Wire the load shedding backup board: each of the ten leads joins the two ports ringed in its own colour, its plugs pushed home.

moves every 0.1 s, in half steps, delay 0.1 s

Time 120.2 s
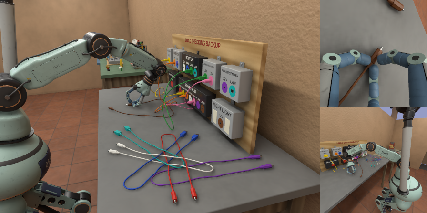C521 R455606538439579500460469587012t500486632i513507633m489507633e431520488

Rt500504500i496497500m505497500
Rt500500499i499500499m501499499
Rt500502498i497499498m503498497
Rt500503497i496498497m505497495
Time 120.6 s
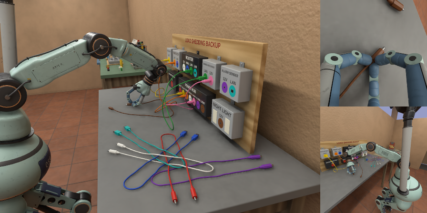C521 R455606538438579500460469586007t500488633i510506632m491506634e432521488

R500502500
R500494500i498498499
R500486500i499499501m504496496
R500472500i501500501
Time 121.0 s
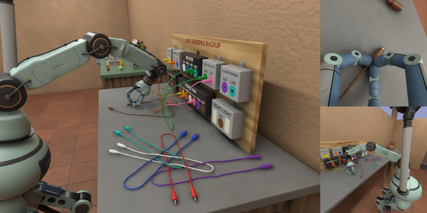C521 R455605538438579500460469586005t500488632i508504630m492506633e431520488

R500466500t500502499i499500500m502497497
R500476500
hold
Rm502496498
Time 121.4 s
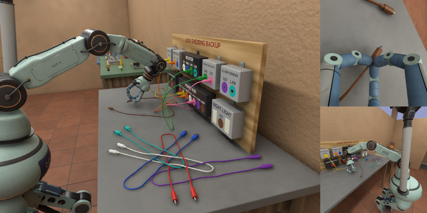C521 R455600538438579500460469586004t500488632i507504630m492506632e431517488

Rt500501499i501500500m502497498
R500496500t500502499i499500500m503497498
R500476497501502498500t500503498m504497497
R499456494505508496500i498499499
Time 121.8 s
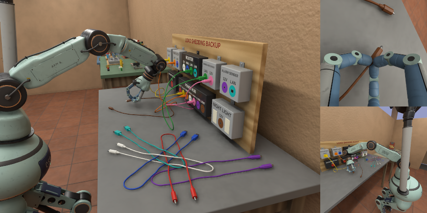C521 R455599538438579500460469586004t500488632i507504630m492506632e430517488

R499446484505522496500m505496497
R501446476504534501500t500504498i498499499m505496496
R500454470505544504500t500503499i499500500m504496497
R502460467504548505500
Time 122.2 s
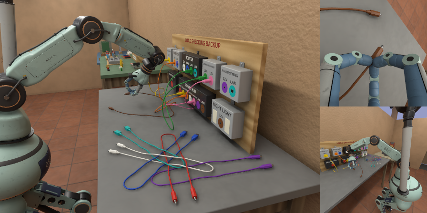C521 R455588534441579515478466591003t500489632i506503630m492506633e428504480

R503464462502550507500t500504498i498499499m506495496
R506468462502552507500m505496496
R508472459502552507500t500505497i497498498m506495495
R511472458502550507500i496498498m507494494
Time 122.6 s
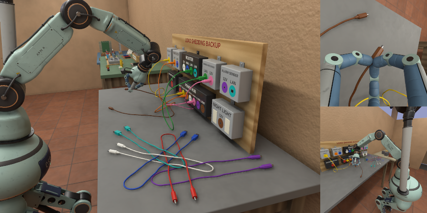C521 R457580527448576539516464592002t500489632i506503630m492506633e423490468

R515474456502550507500
R518476456502550507500t500506497m508494494
R522478454504550508500
R526480455504550508500
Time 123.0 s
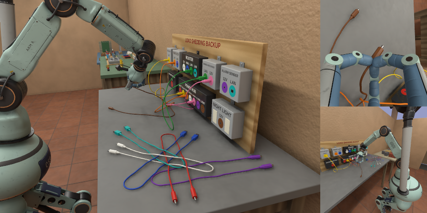C521 R460575518463573558551464578002t500489633i506503630m492506633e416481457

R530482453504552508500
R533486452504552508500
R534492451504552508500
R536496452504550508500t500506496i495498497m509493493
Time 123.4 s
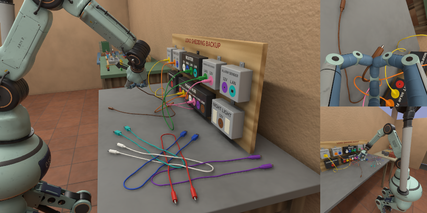C521 R468571508485569571579466550002t500490633i506503630m492506634e410475450

R539500454506550509500
R543506455506550509500t500507495m510492492
R546510455504550511500t500506496i496498498m508493493
R549512454504552511500
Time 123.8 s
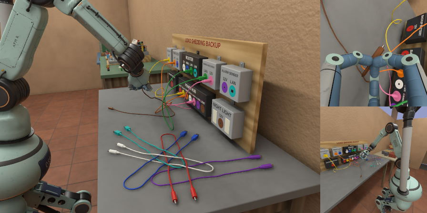C521 R479572496511565575595472510001t500490633i506503630m493506634e407472445

R552514457507552510500i495498497m509493492
R557516457507550510500t500508495i494497496m510492491
R561520458507550510500t500508494i493497495m511492490
R564520458507552510500
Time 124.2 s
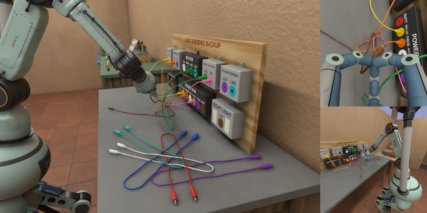C521 R491575487531563571595479476001t500490633i505503630m493506634e408473443

R565520459507550510500
R565520459508550509500
R568524459508552509500
R568526459508550509500
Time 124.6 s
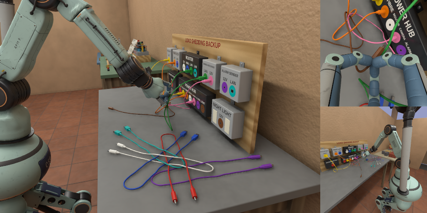C521 R507580476554563557577491437001t500490633i505503630m493506634e414477442

R567528460508548509500
R563528465510544507500
R561530475508536506500
R558528486506526505500
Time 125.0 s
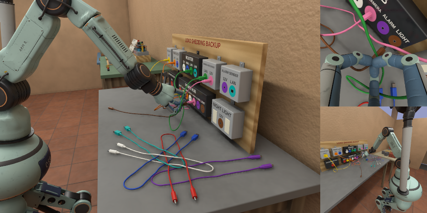C521 R522587468565563542554500416001t500490633i505503630m493506634e421482443

R551522498504514501500
R540516507t500507495i495497497m510493492
R521508506500500497500t500506496i496498498m509493493
R507502500500500497500
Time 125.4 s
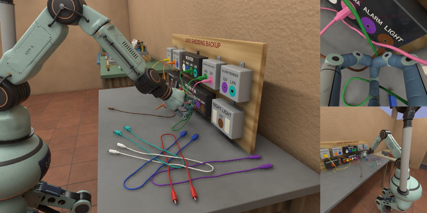C521 R530591468567563539548502413001t500490633i505502630m493506634e427488444

hold
R500500500
R497500500
R481500496499500502500
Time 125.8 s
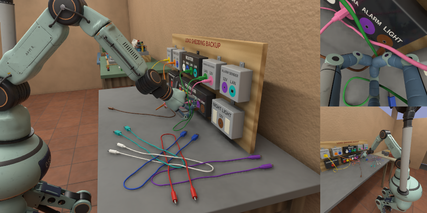C521 R530591468568562539548502412001t500490633i505502630m493506634e427488444

R466498489498502506500
R473494492494498508500
R493494500488494509500
R503496502484492508500
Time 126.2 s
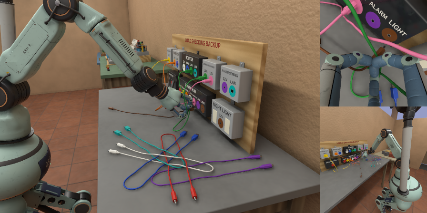C521 R525590467564567537550500413001t500490633i505502630m493506634e424485444

R505496504481492506500
R505496504481494506500
R505498504484494505500
R508500503488494503500
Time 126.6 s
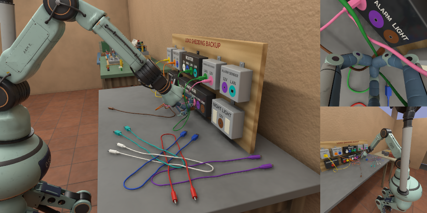C521 R526589468559575530554491417001t500490633i505502630m493506634e423484445

R510502503490496500500
R519504504
R525508506498498499500
R519508504
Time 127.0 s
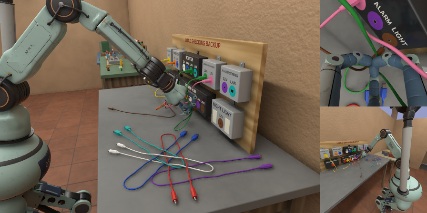C521 R530590468559576528556487418001t500490633i505502630m493506634e426487446

hold
hold
hold
R508500506498502503500
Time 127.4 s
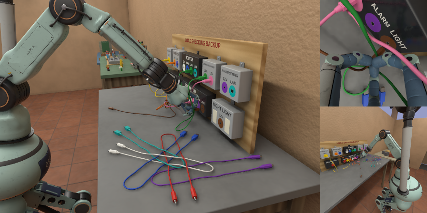C521 R531591469559576529556487418001t500490633i505502630m493506634e426487446

R517498508495504506500
R516498505
R514500501
R513500502
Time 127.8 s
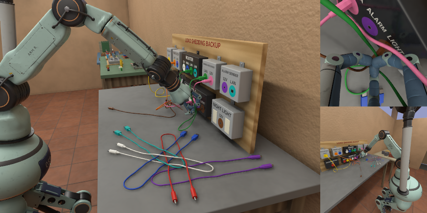C521 R534591470557578526555487418001t500489633i505502630m492505634e428489447

R515500504t500508495i495498497m510493492
Ri494497496m511493490
Rt500509494m512493490
hold
hold
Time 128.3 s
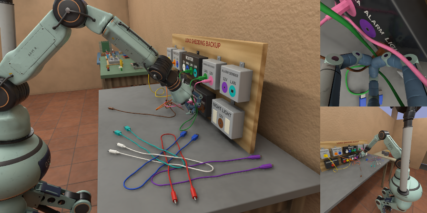C521 R534590470557578526555487418001t500489633i505502629m492505634e428490447

R513500502501502496500
R518500503
R520502503501502496500
R520504503
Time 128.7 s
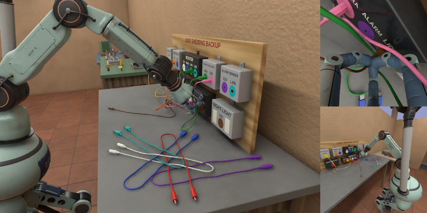C521 R535590470558577526554486417001t500489633i504501629m491505634e429490447

R522500504
R525502504
R524502505
Rt500508496i498499498m513494492
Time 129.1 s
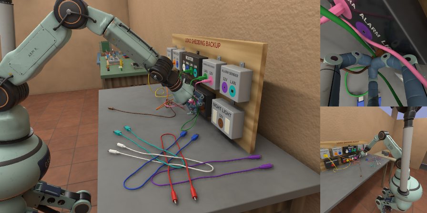C521 R536590470559577526554486417002t500488632i503501629m489505634e429491447

Rt500506498i501501501m510496495
hold
hold
hold
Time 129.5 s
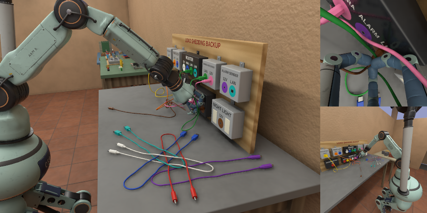C521 R537590471559577526554486417004t500488633i503502629m487506634e429491448

R507504500
R495504496
R486506495500500500500
R480504493
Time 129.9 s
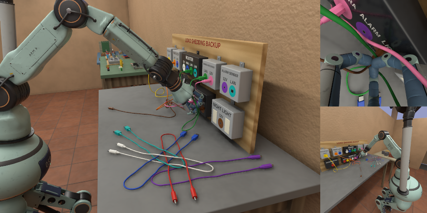C521 R536590470559576526554486417002t500489633i504503630m491506634e429490447

R476500492t500505497i498499499
R476500492i497498498m507494494
R485500496i497499499m505496497
Ri496499498m506497496
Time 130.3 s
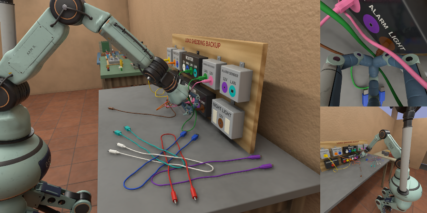C521 R531590469559576526554486417000t500491633i506503631m494504632e426487447

R498500499t500504497i495498497m507496496
Ri496499498m506497496
Rt500503498m505497497
Ri497499499
R496500499t500500499i500501500m501500498
R491498498t500493500i507505501m493504500
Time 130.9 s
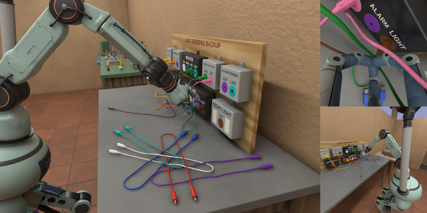C521 R531590469559576526554486417000t500491633i506503631m494503633e426487447

R484494495t500488500i512507501m488507500
R476490492t500489500i511507501
R467484491
R463478490
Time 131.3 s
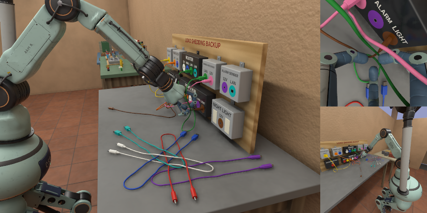C521 R526588467559576526554486417024t500479633i517510632m483510633e422483446

R460472490
R463466490
R470456490500500497500
R477452488499498494500
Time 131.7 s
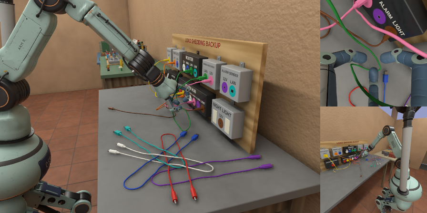C521 R518582465560576526554486417026t500478633i518511632m482510633e415478445

R472462467498486496500
R466482442494472498500
R469506427491458496500
R478528426491448496500
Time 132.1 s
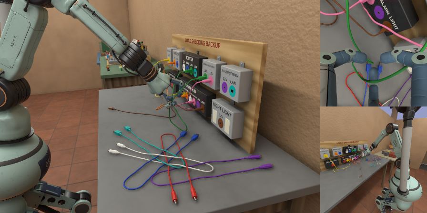C521 R512575457558575532565481426026t500478633i519511632m482510633e408473442

R489542432490446493500
R495550439492448491500
R502550444493448490500m499500500
R509546447493454490500
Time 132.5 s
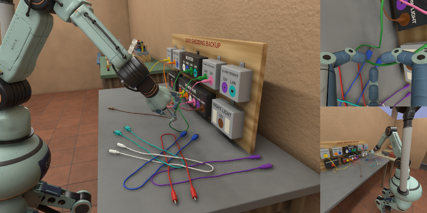C521 R509586441544574550589471464027t500478633i519511633m482510633e419481430

R518544459493462492500
R522546474495468494500
R520542497498478496500
R518534513500490500500
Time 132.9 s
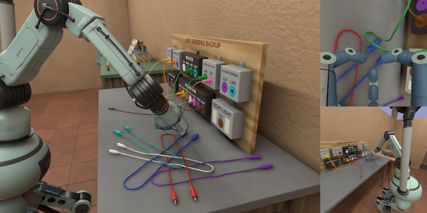C521 R512594435535574557593466486027t500478633i519511633m481510633e427489424

R509520514500496500500
hold
hold
hold
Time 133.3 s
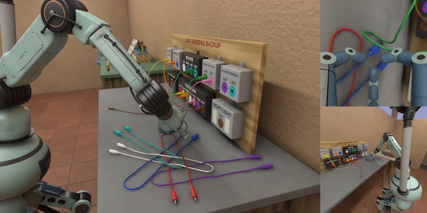C521 R514598437534574558593466489027t500478633i519511633m481510633e431494424

R508508513499504502500
R516516525499506502500
R516524525
R513528520500502500500
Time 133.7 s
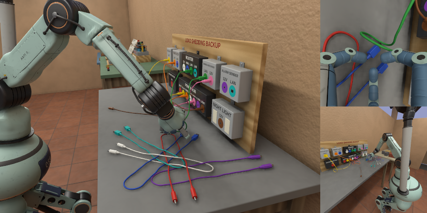C521 R516600441534575557593467487027t500478633i519511633m481510633e432495425

R508526513
R502518507
R500506503
hold
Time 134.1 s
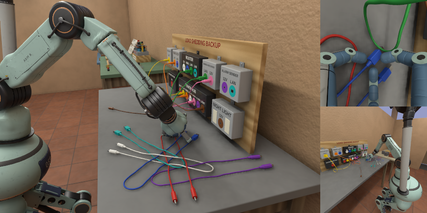C521 R518605443535575557593467486027t500479632i519511633m481510633e435498426

hold
R502502501t500502500i498499500m502499500
R502504501t500505500i496498500m505498500
R500506500i496498500
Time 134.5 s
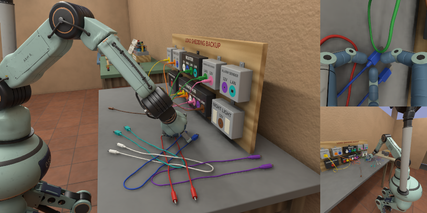C521 R518605443535575557593467486025t500480632i518510633m482510633e435498426

Rt500504501i496497500m505497500
Rt500503501i496497500m505497500
Rt500503501i496497500m505497500
Rt500504500i495498500m505497500
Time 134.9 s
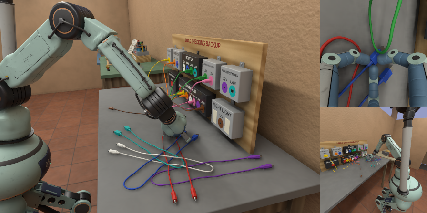C521 R517606443535575557593467486013t500485633i513507633m488507633e435498426

Rt500504500i495498500m505497500
R502502501t500505500i495498500m505497499
Rt500499500i496497500m501499499
Rt500502498i497498498m504497497
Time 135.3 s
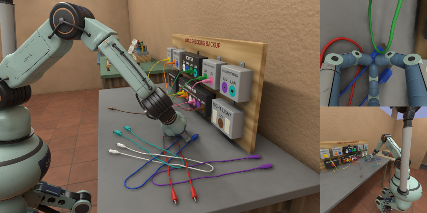C521 R518606443535575557593467486005t500489634i509506634m491505634e435498426

Rt500505497i494496496m507496495
R500494500
R500484500
R500472500i498499499
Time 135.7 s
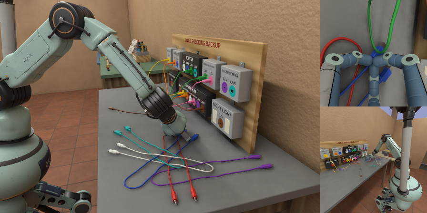C521 R518605443535575557593467486002t500489633i506503631m492506634e435498426

R500466500t500503498m505496496
R500476500
R500492500
hold
